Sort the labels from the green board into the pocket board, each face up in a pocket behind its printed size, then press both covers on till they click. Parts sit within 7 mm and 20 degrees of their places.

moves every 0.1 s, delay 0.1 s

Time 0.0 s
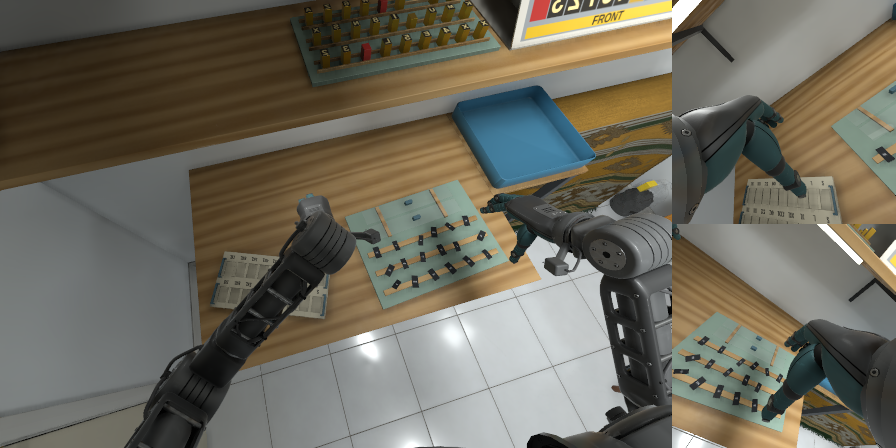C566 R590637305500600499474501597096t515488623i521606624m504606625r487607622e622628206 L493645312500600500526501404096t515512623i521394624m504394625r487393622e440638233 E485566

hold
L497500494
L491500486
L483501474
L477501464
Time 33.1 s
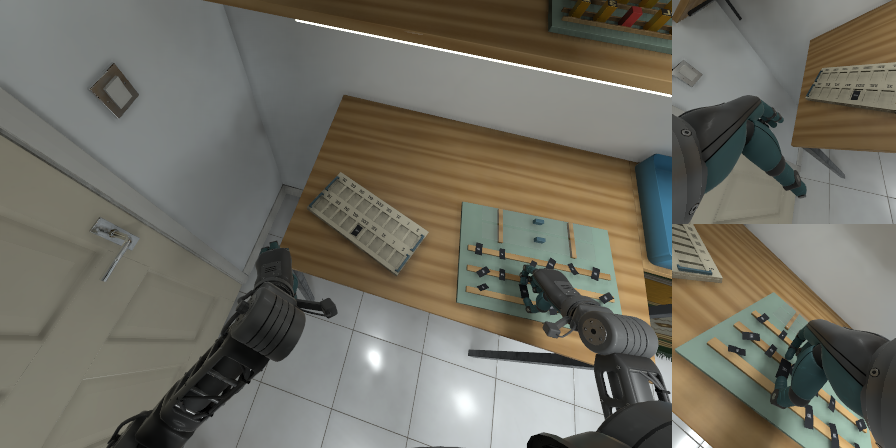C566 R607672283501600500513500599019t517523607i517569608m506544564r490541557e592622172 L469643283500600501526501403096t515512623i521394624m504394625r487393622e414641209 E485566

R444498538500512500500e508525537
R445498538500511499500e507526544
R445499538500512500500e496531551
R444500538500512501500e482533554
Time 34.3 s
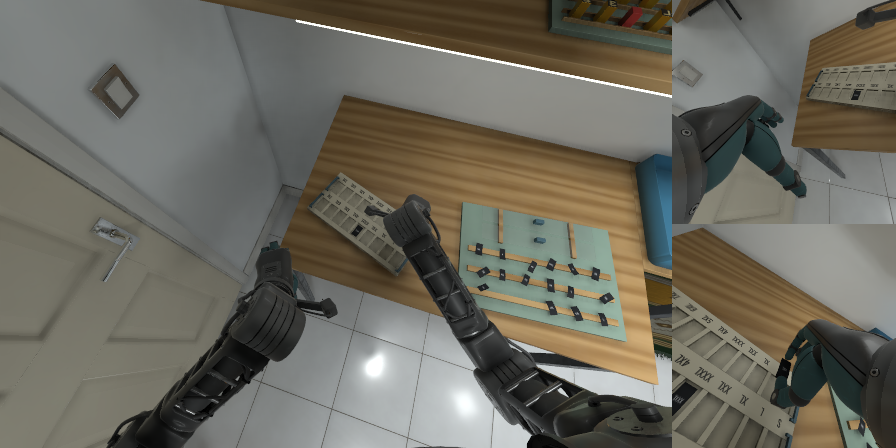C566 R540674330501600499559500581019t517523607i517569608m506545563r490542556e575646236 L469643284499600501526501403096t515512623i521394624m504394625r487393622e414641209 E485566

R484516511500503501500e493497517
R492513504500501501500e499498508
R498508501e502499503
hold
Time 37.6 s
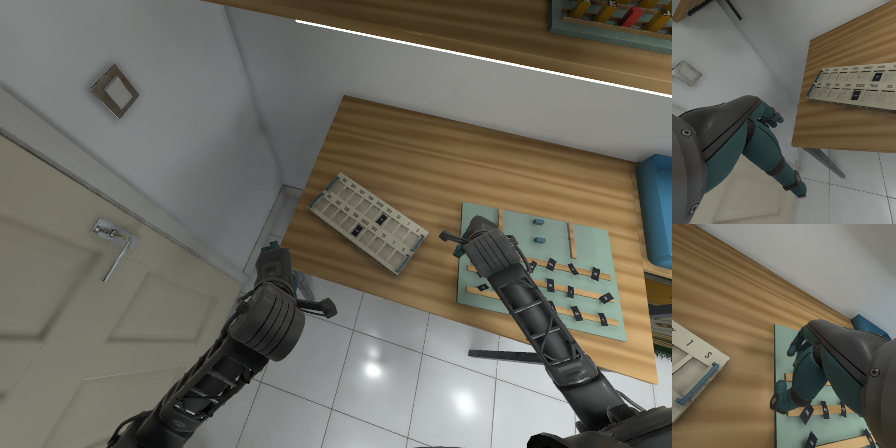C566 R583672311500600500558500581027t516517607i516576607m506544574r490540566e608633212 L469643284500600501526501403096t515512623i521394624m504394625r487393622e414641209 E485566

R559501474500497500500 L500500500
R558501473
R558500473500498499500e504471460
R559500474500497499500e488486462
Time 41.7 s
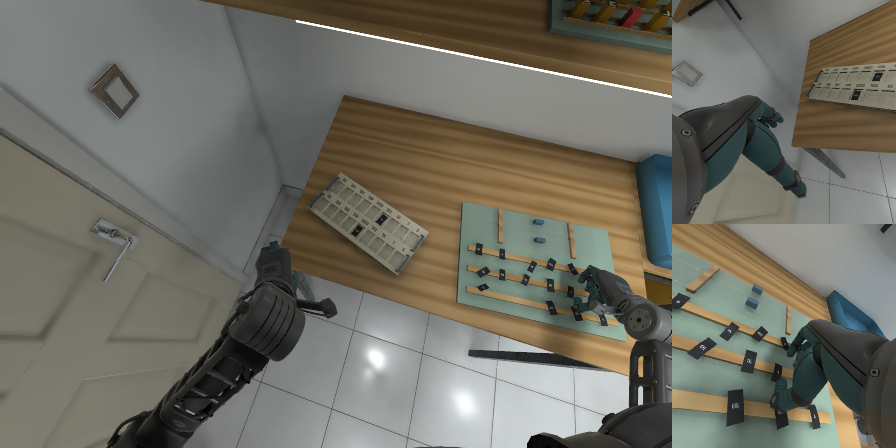C566 R651680280500600500549500587025t516519606i516575607m506544574r490540566e598624179 L469643284500600501526501403096t515512623i521394624m504394625r487393622e414641209 E485566

hold
hold
R504495497
R509491494
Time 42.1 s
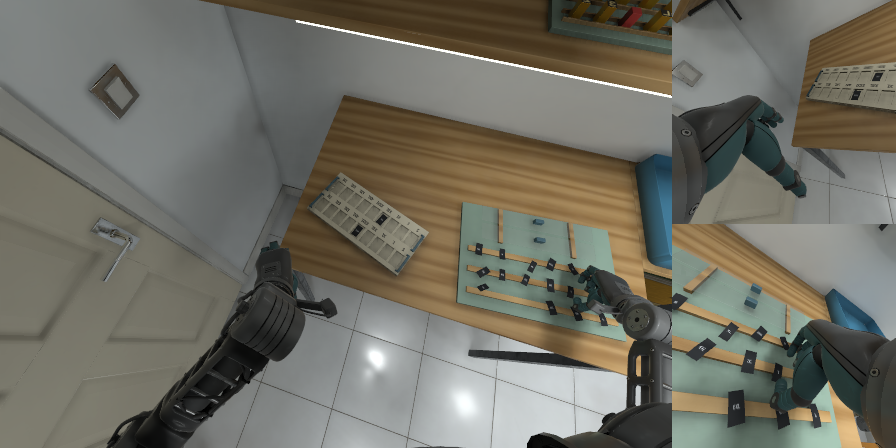C566 R651679279500600500550500586025t516519606i516575607m506544574r490540566e598624179 L469643284500600501526501403096t515512623i521394624m504394625r487393622e414641209 E485566

R519491490
R526494486
R527496485
R523499486
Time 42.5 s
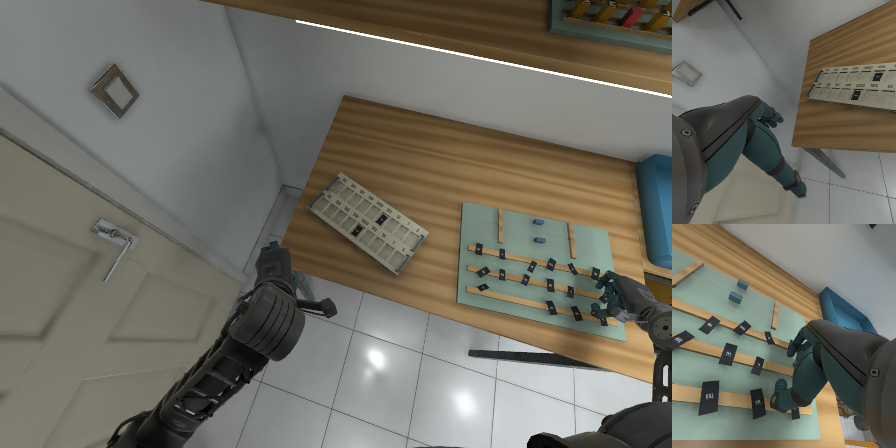C566 R661676274500600500550500586025t516519606i516575607m506544574r490540566e602620177 L469643283500600501526501403096t515512623i521394624m504394625r487393622e414641209 E485566

R517500490
R511500494
R506500497
hold
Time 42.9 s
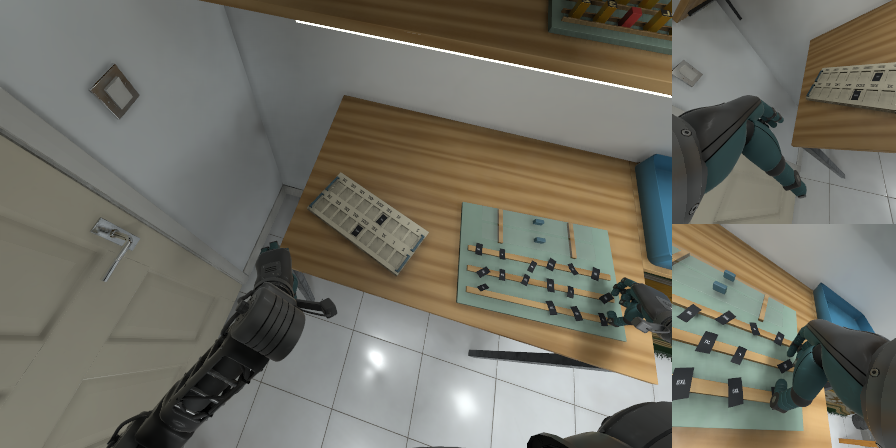C566 R666676271500600500550500586025t516519606i516575607m506544574r490540566e604618176 L469643284500600501526501403096t515512623i521394624m504394625r487393622e414641209 E485566

hold
hold
R493500504
R486501508
R479502512
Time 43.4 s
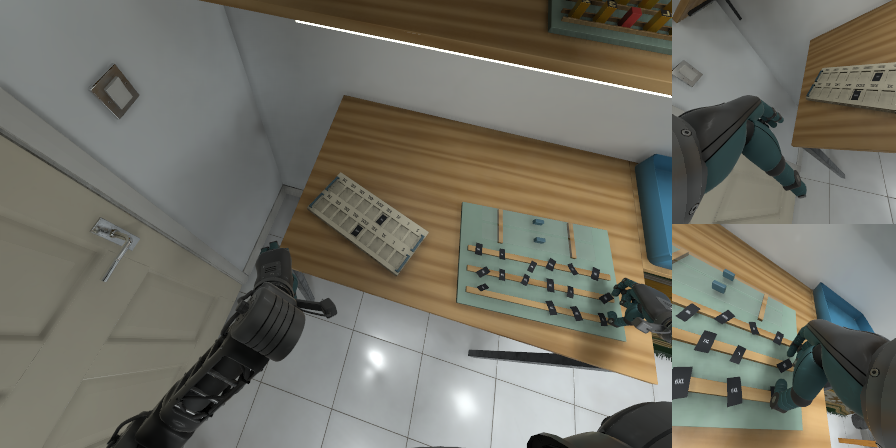C566 R664676272500600500550500586025t516519606i516575607m506544574r490540566e603619176 L469643283500600501526501403096t515512623i521394624m504394625r487393622e414641209 E485566

R474502515
R474504515500499500500
R477505513
R485506509
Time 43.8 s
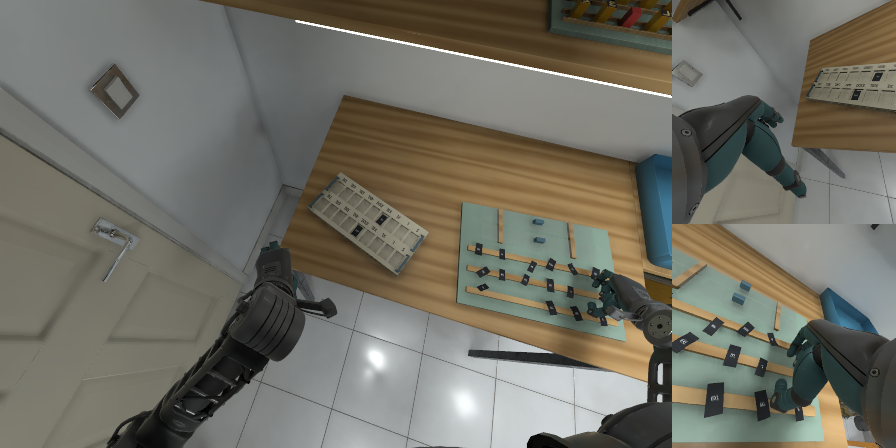C566 R654678278500600500550500587025t516519606i516575607m506544574r490540566e599623178 L469643284500600501526501403096t515512623i521394624m504394625r487393622e414641209 E485566

R491506505
hold
R499502500
hold
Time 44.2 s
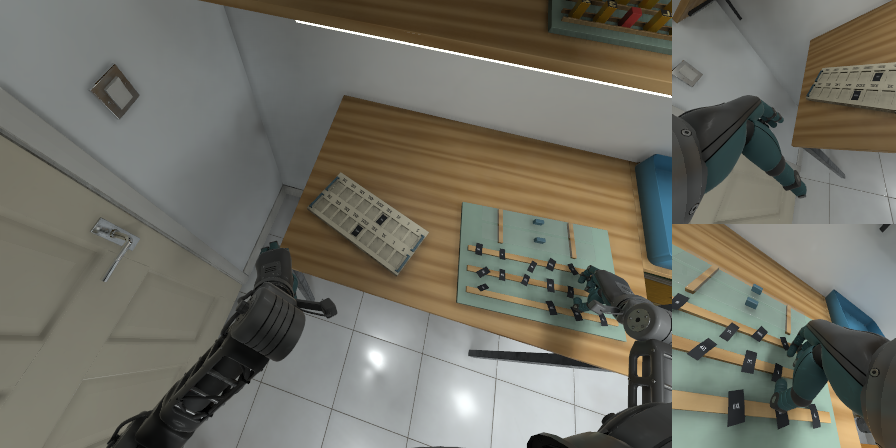C566 R651680280500600500550500587025t516519606i516575607m506544574r490540566e598624179 L469643283500600501526501403096t515512623i521394624m504394625r487393622e414641209 E485566

R500500500
R501499500
R504495498
R509492495
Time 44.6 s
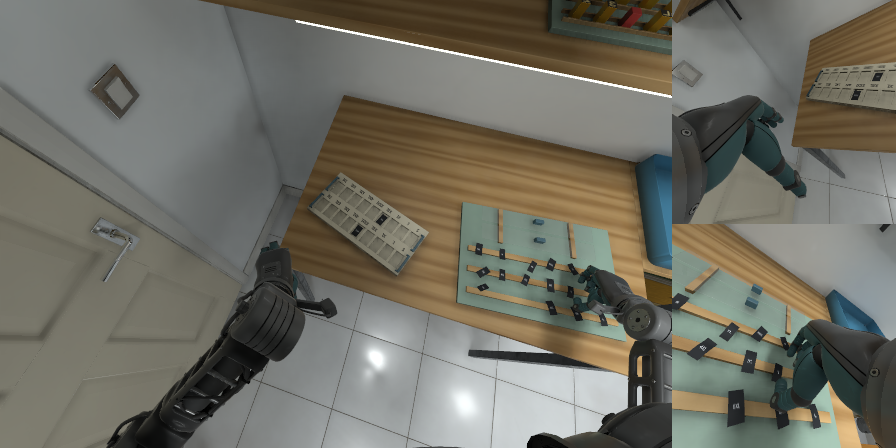C566 R651680280500600500550500587025t516519606i516575607m506544574r490540566e598624179 L469643284500600501526501403096t515512623i521394624m504394625r487393622e414641209 E485566

R518491490
R526494485
R527497485
R524499487
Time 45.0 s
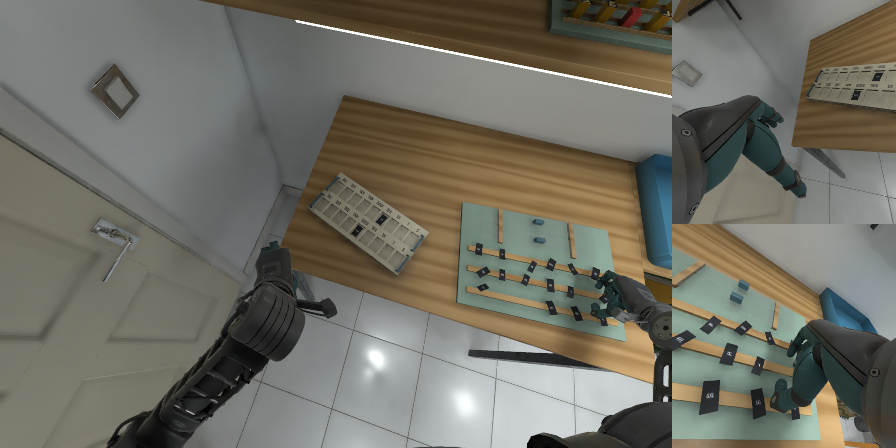C566 R659677275500600500550500587025t516519606i516575607m506544574r490540566e601621177 L469643283500600501526501403096t515512623i521394624m504394625r487393622e414641209 E485566

R517500491
R511500494
R505500497
hold
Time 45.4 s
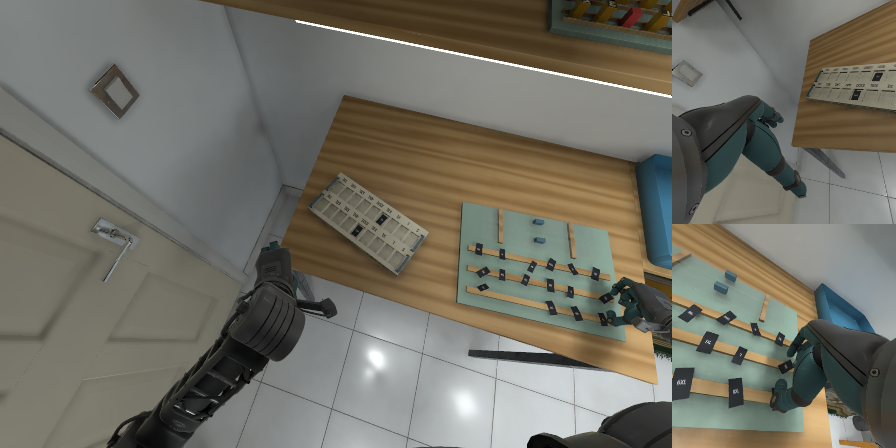C566 R666676271500600500550500587025t516519606i516575607m506544574r490540566e604618176 L469643283500600501526501403096t515512623i521394624m504394625r487393622e414641209 E485566

hold
R494500503
R487501507
R479502511
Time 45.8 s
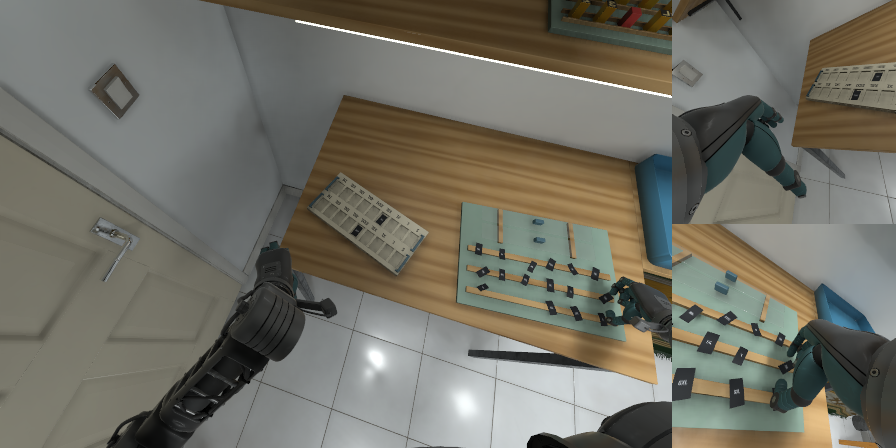C566 R664676272500600500550500587025t516519606i516575607m506544574r490540566e604618176 L469643283500600501526501403096t515512623i521394624m504394625r487393622e414641209 E485566

R474502514
R474504515
R478505513
R485506509
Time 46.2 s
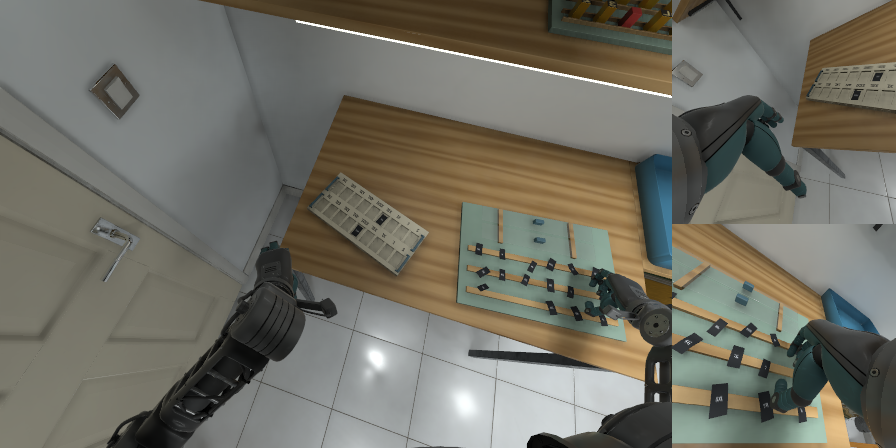C566 R654678278500600500550500587025t516519606i516575607m506544574r490540566e600622177 L469643284500600501526501403096t515512623i521394624m504394625r487393622e414641209 E485566

R491506505
R496504502
hold
hold
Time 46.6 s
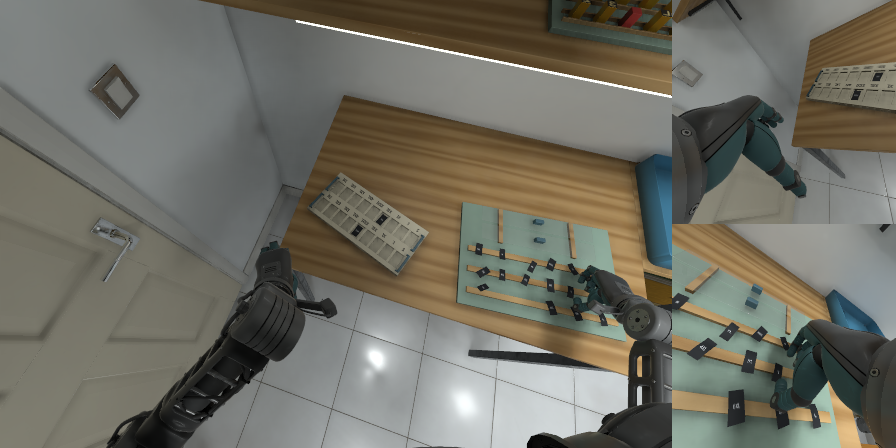C566 R651680280500600500550500587025t516519606i516575607m506544574r490540566e598624179 L469643284500600501526501403096t515512623i521394624m504394625r487393622e414641209 E485566

hold
R501507500
R501514500
R500515500
R500511500
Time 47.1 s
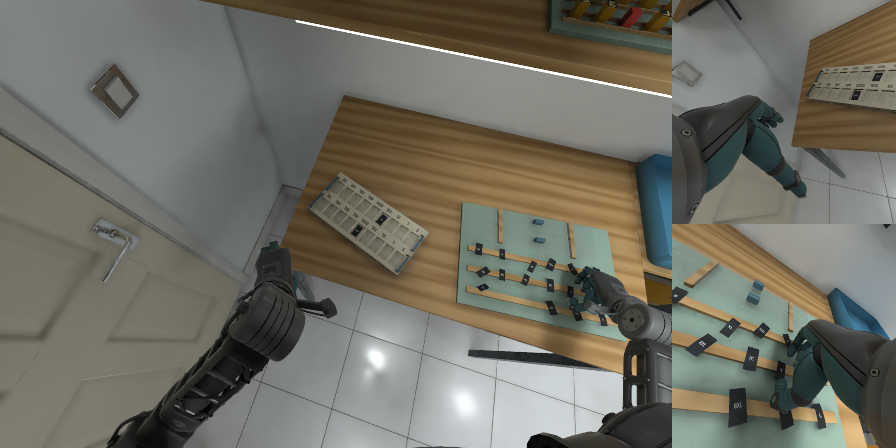C566 R651684280500600500550500587025t516519606i516575607m506544574r490540566e598625179 L469643284500600501526501403096t515512623i521394624m504394625r487393622e414641209 E485566

R500506500
hold
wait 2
Rt501504500i501495500
hold
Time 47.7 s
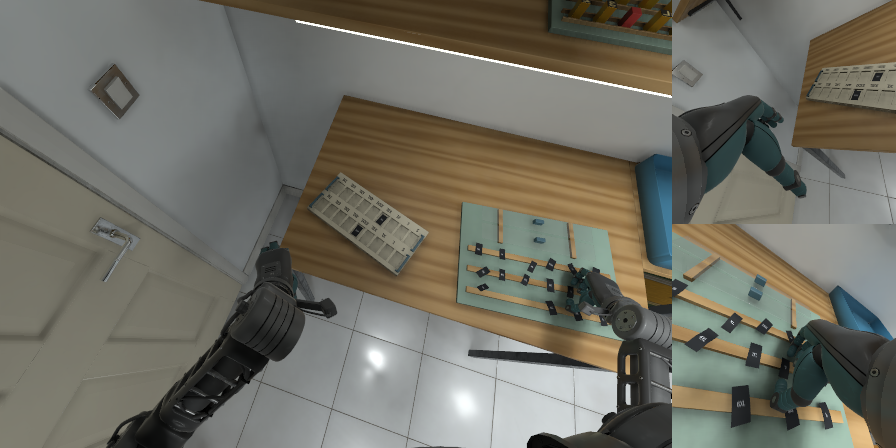C566 R651686280500600500550500587025t516519606i516575607m506544574r490540566e597626180 L469643283500600501526501403096t515512623i521394624m504394625r487393622e414641209 E485566

hold
Rt500502500i500496500
Ri500496500
Rt499496500i500496500
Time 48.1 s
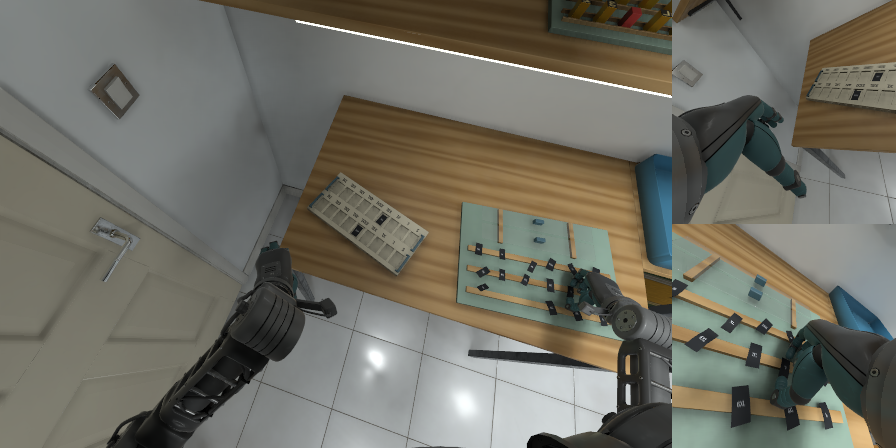C566 R651686280500600500550500587018t517523606i517568607m506544574r490540566e597626180 L469643283500600501526501403096t515512623i521394624m504394625r487393622e414641209 E485566

Ri500496500
Ri501496500
Ri500496500
Ri500496500
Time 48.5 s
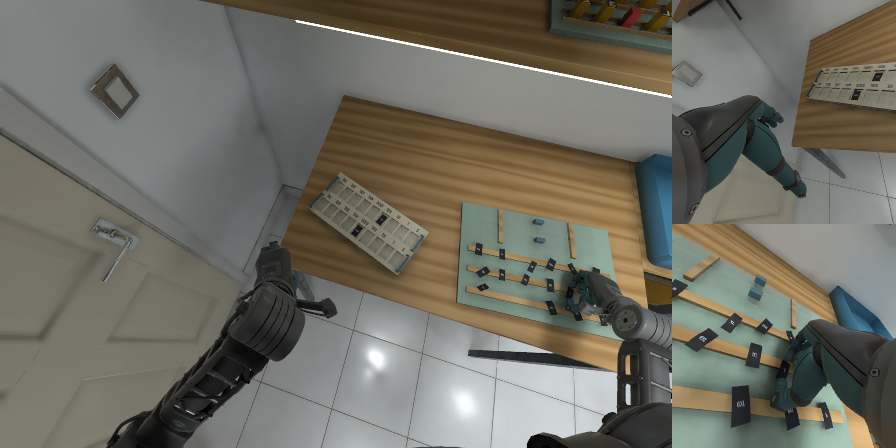C566 R651686280500600500550500587020t516519606i518564607m506544574r490540566e597626180 L469643283500600501526501403096t515512623i521394624m504394625r487393622e414641209 E485566

Ri500496500
Ri500495500
Rt500501500i500499499
Rt500504499i500497498m500500498r500500498
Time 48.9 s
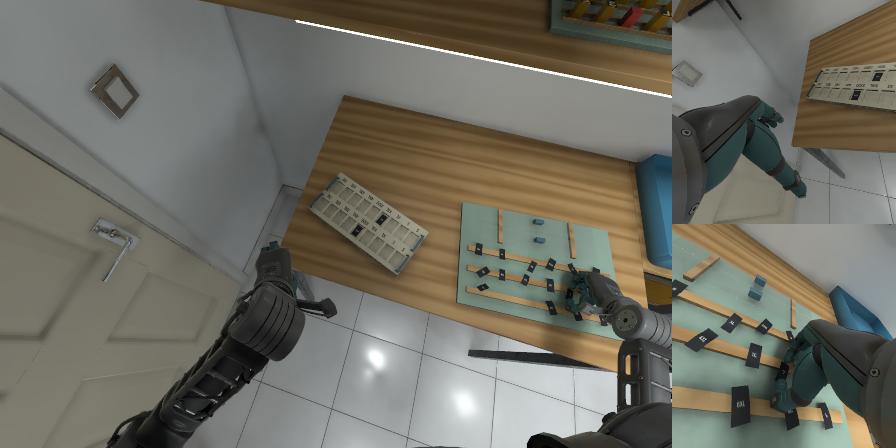C566 R651686280500600500550500587019t516518606i518561608m506544574r490540566e597626180 L469643284500600501526501403096t515512623i521394624m504394625r487393622e414641209 E485566

Rt501506499i501497498m500500497r500500497
Ri501495498m500500497
Rm500500497r500500497
Rt499503498m500500497r500500497
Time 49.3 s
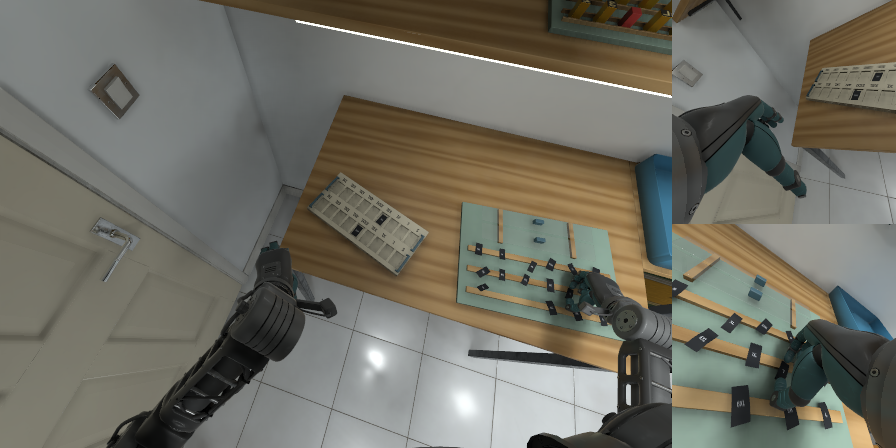C566 R651686280500600500550500587018t517521608i518563608m506544572r490540564e597626180 L469643283500600501526501403096t515512623i521394624m504394625r487393622e414641209 E485566

R500501500m500500497
Rm500500497r500500497
hold
R500498500m500500497r500501497
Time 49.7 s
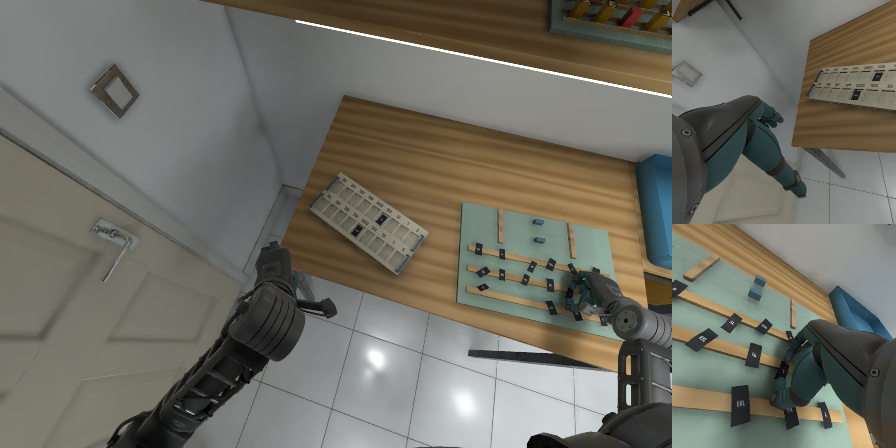C566 R651686280500600500550500587018t517521608i518563608m506544568r490540560e597625180 L469643283500600501526501403096t515512623i521394624m504394625r487393622e414641209 E485566

R500492500
R497484501m500500497r500501498
R491477504500501500500
R479475508
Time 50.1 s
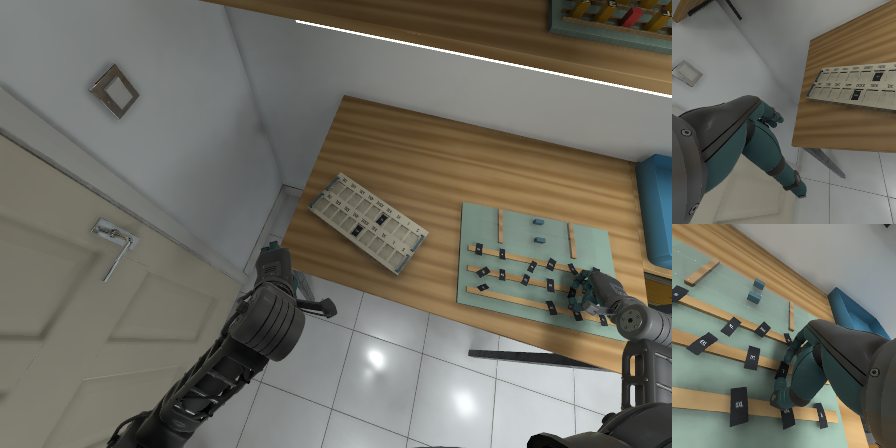C566 R650681280500600500550500587017t517521608i518563608m506544564r490541557e598625179 L469643283500600501526501403096t515512623i521394624m504394625r487393622e414641209 E485566

R463476515500502500500t499503498m500501499r500501499
R451482520500502500500e494506503
R444490522500502500500e508497502
R442496523500502500500e505503508
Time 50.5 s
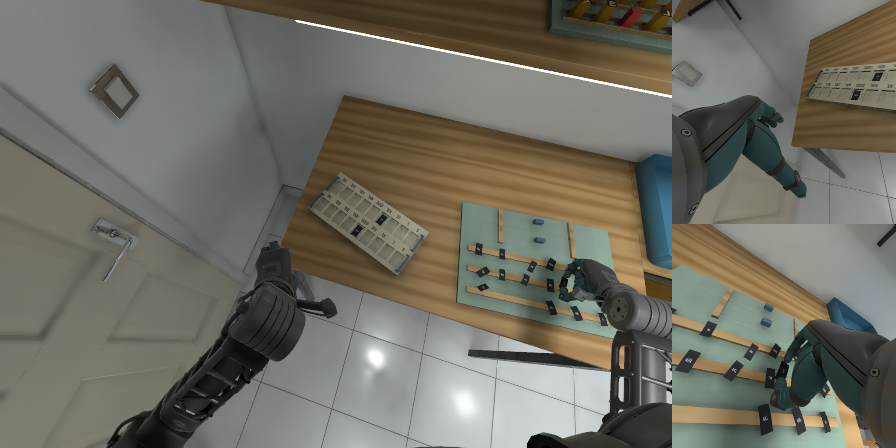C566 R633672287501600500552500585018t517521608i518563609m506545563r490542556e596626179 L469643284499600501526501403096t515512623i521394624m504394625r487393622e414641209 E485566

R441499523500503501500e497512515
R439500524500503501500e497515521
R440500524500502500500e494517525
R441500524500502500500e486522529
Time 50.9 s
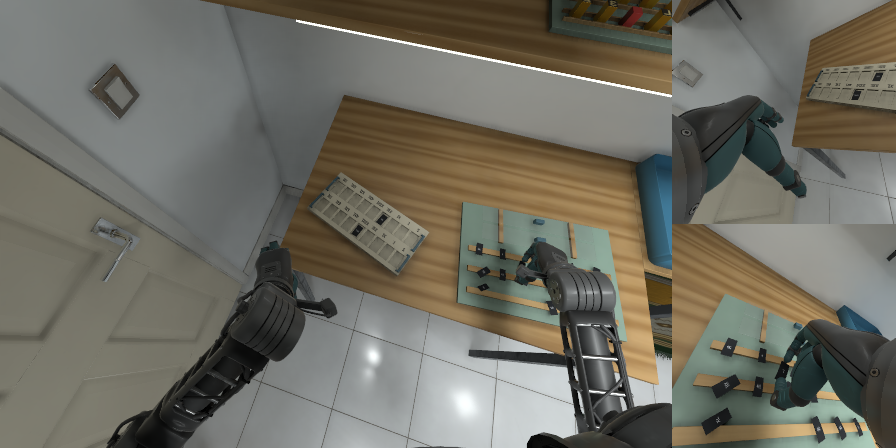C566 R611672296501600500555500583018t517521608i518563609m506545563r490542556e595630185 L469643284499600501526501403096t515512623i521394624m504394625r487393622e414641209 E485566

R440500524500503501500e481523532
R440500523500503501500e489519536
R441500523500502501500e490516539
R442500524500502500500e481517540
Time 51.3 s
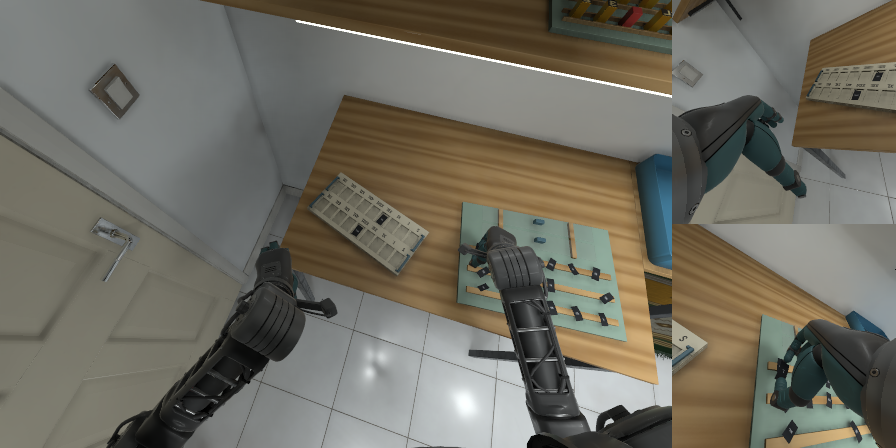C566 R585672306500600500559500581018t517521608i518563609m506545563r490542556e590639198 L469643283499600501526501403096t515512623i521394624m504394625r487393622e414641209 E485566

R440500524500502500500e479515543
R441503523500502501500e481511543
R446507522500502501500e485507543
R453512518500502500500e487504536
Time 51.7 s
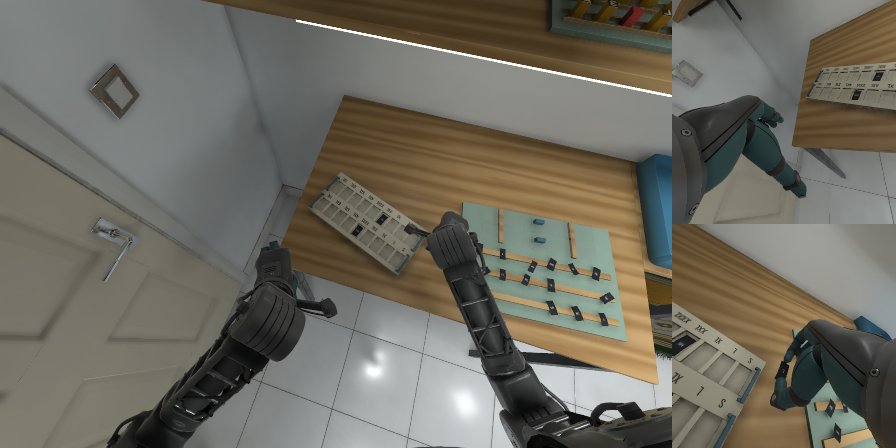C566 R560672317500600500562500579018t517521608i518563609m506545563r490542556e582645216 L469643284499600501526501403096t515512623i521394624m504394625r487393622e414641209 E485566

R464516514500502500500e485503524
R477518509e488502513
R488516504e497500507
R496511501e503499504
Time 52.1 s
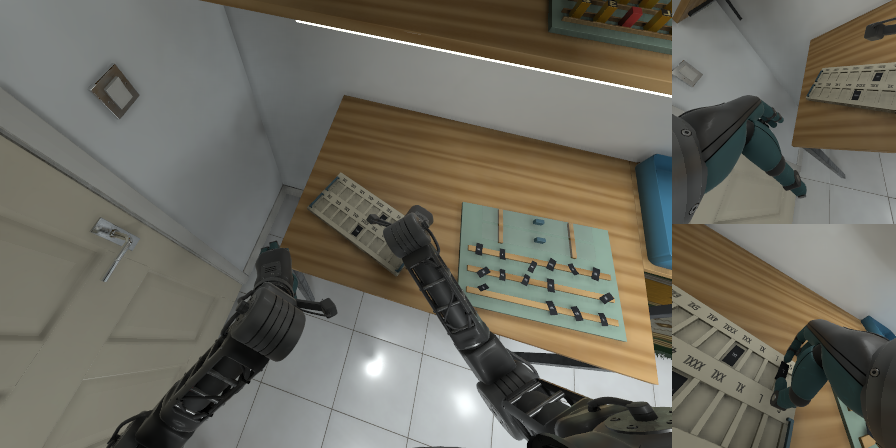C566 R543680323501600500564500577018t517521608i518563609m506545563r490542556e576646228 L469643283499600501526501403096t515512623i521394624m504394625r487393622e414641209 E485566

hold
hold
hold
hold
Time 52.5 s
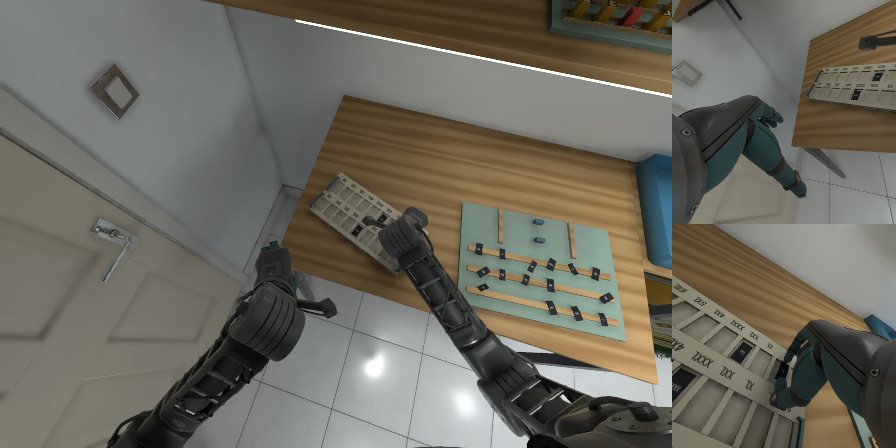C566 R543681324500600500564500577018t517521608i518563609m506545563r490542556e577646229 L469643283500600501526501403096t515512623i521394624m504394625r487393622e414641209 E485566

hold
R502505502500501500500
R504509504499503500500
R504509503
R502507501
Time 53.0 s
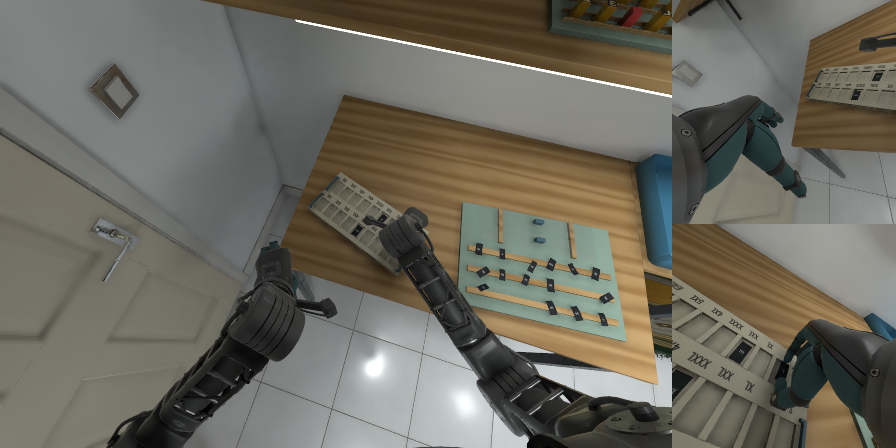C566 R544684325500600499566500575018t517521608i518563609m506545563r490542556e576646229 L469643283500600501526501403096t515512623i521394624m504394625r487393622e414641209 E485566

hold
R500502500
hold
hold
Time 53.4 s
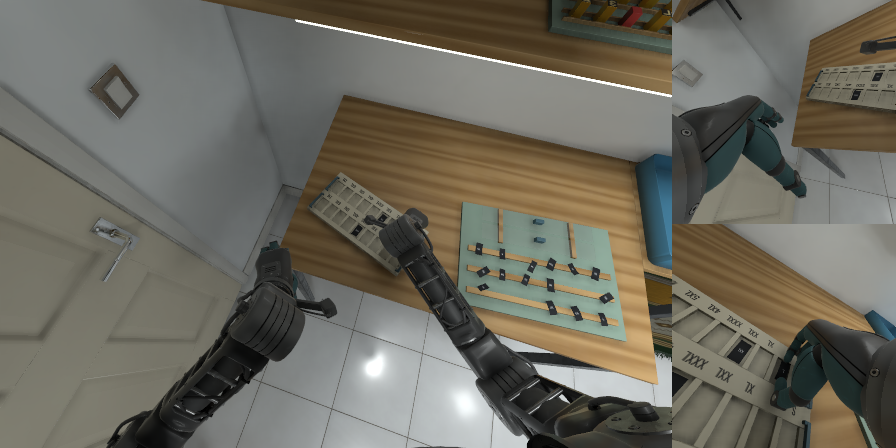C566 R544685325500600499566500575018t517521608i518563609m506545563r490542556e576646229 L469643284500600501526501403096t515512623i521394624m504394625r487393622e414641209 E485566

R500499500t499502498i501495498r500501500
Rt499501499i500498499r500501500
R500498500t500499500i500501500r500499500
R500496500t500496500i500503500r500499500
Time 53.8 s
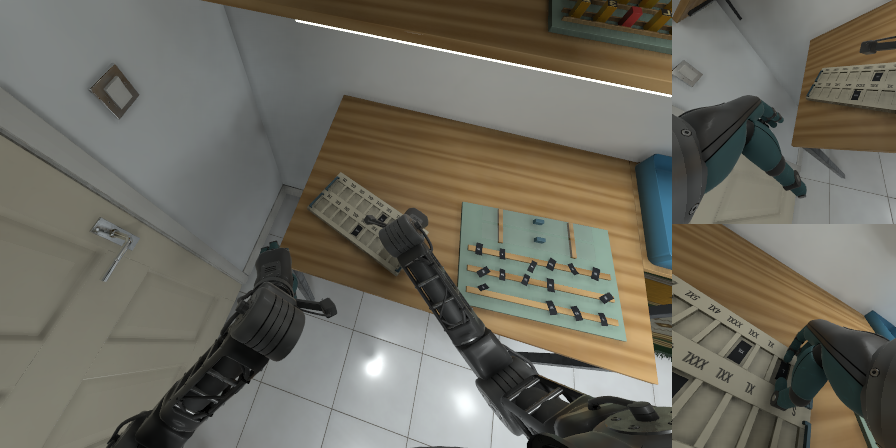C566 R544685325500600499566500575018t516521607i518563609m506545563r490543556e576646229 L469643284500600501526501403096t515512623i521394624m504394625r487393622e414641209 E485566

R500493500t498494501i499506500
R501489500t499493502i498513499m500499505r500499504
R506483498500499500500t500499499m500498507r500499505
R513479496500497500500m500498507r500500507
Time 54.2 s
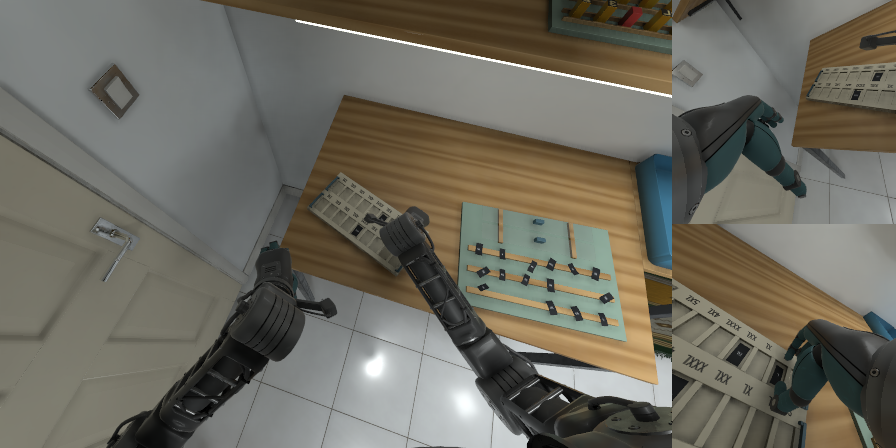C566 R545681325500600499566500576029t515514609i516573608m506544566r490541558e577646229 L469643284500600501526501403096t515512623i521394624m504394625r487393622e414641209 E485566

R527479492500494500500m500500506r500499506
R540482489500491500500m500501504e539490483
R550489487500489500500m500501503r500499503e547484475
R553494486500488500500e548479470
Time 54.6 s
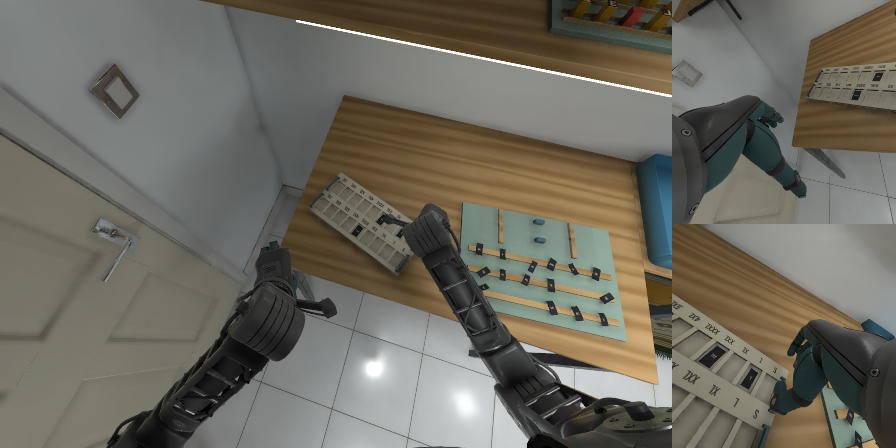C566 R558673321500600500557500582029t516516607i516577608m506543573r490540565e592642222 L469643283500600501526501403096t515512623i521394624m504394625r487393622e414641209 E485566

R554498485500488500500e546475467
R553501485500488500500e542472466
R551505487500489500500e536471467
R547509488501490500500e529471471
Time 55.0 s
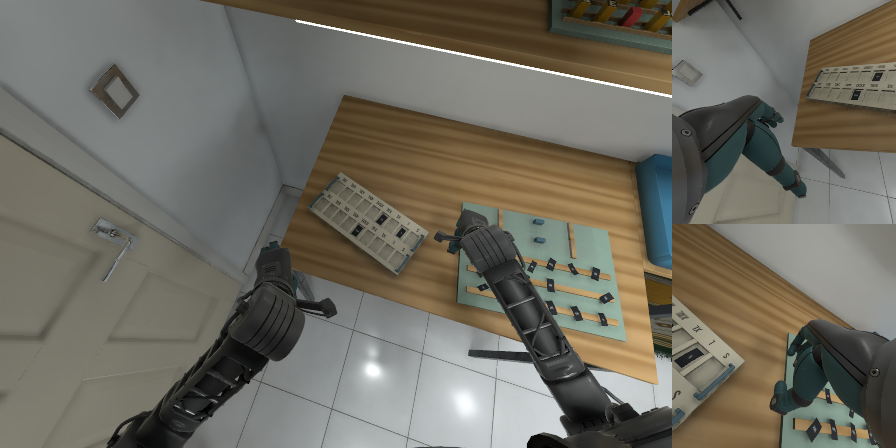C566 R581672315500600499542501591029t516516607i516577608m506544574r490540566e610631208 L469643283500600500526501403096t515512623i521394624m504394625r487393622e414641209 E485566

R538513490501492500500
R528515492500494500500
R517514496
R508512498500499500500
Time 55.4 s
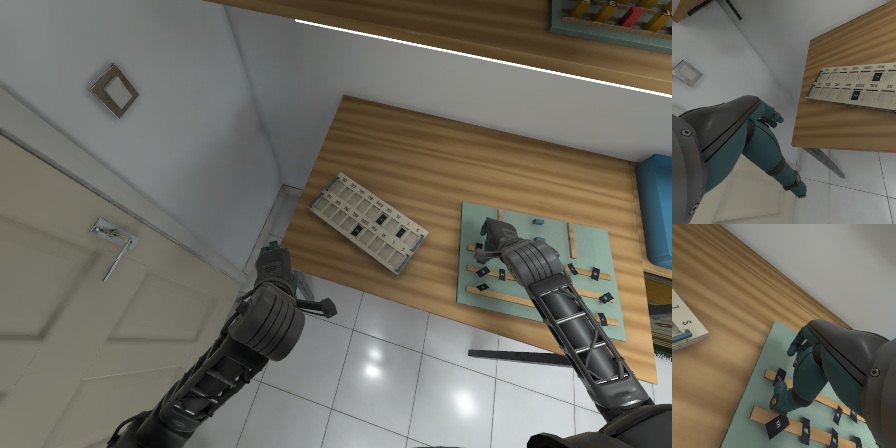C566 R595677311500600500532500595029t516516607i516577608m506544574r490540566e615624201 L469643283500600501526501403096t515512623i521394624m504394625r487393622e414641209 E485566

R502507499500499500500
hold
hold
hold
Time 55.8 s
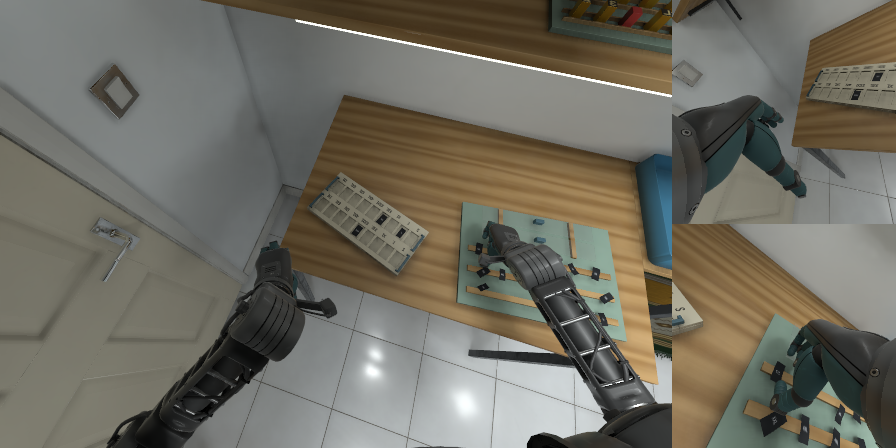C566 R597680310500600500530500595029t516516607i516577608m506544574r490540566e616623200 L469643284500600501526501403096t515512623i521394624m504394625r487393622e414641209 E485566

R500507501500501500500
R500513502500502499500
R499514501
R500511500500501500500
